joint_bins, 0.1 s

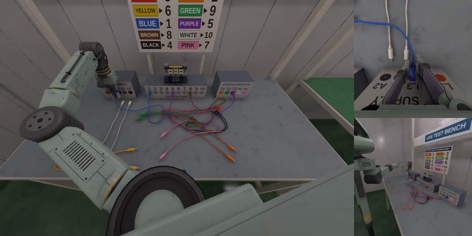R joints -46 95 83 65 -91 -97 -1, 849 151 60, 1 0 -100, 31 95 0, 11. Torso joints 603. Base. Head -18 52. Camera 227 -23 525, 59 -19 -79, -31 -95 0

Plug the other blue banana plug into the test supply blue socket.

130 128 128 125 128 128 129 0 128 128 128 128 128 128
